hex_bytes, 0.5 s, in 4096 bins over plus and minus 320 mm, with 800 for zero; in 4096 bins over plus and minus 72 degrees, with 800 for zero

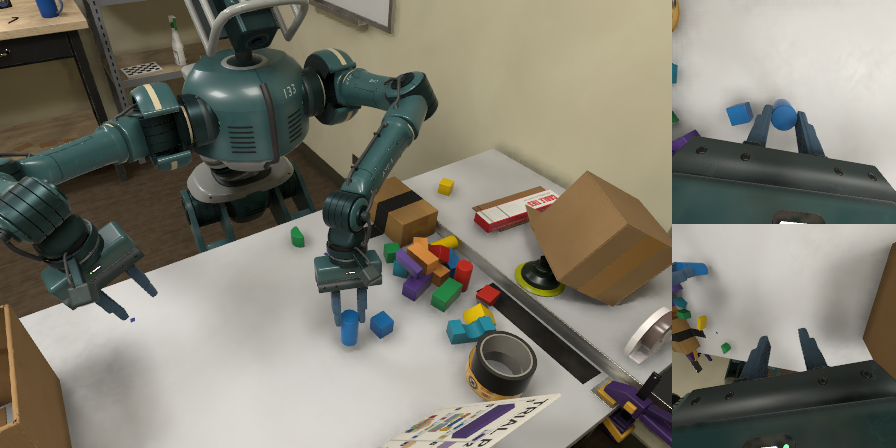R -299 513 458, 23 95 20, -72 31 -62, 40. L 25 652 542, 4 97 -24, -98 0 -19, 33. Base. Camera 744, 0 63 78, 100 0 0

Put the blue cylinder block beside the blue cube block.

800800800800800800A2A7D68028A4800800800FFF800800800
